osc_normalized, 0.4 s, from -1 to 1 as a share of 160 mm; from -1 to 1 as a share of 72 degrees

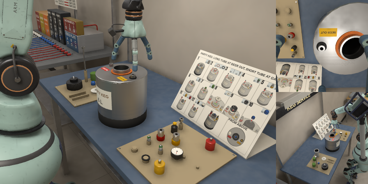R 357 -48 275, -1 2 -100, 50 87 1, 142, tips 0 -81 147, 71 41 147, -71 41 147. Base. Camera -136 -755 556, 53 73 -43, 81 -59 1

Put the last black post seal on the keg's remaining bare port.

[-0.154, -0.339, -0.087, -0.004, -0.008, -0.037, -0.57, 0.000, 0.065, -0.001, -0.080, -0.047, 0.000, 0.080, -0.050, 0.000, 0.000, 0.000, 0.000]
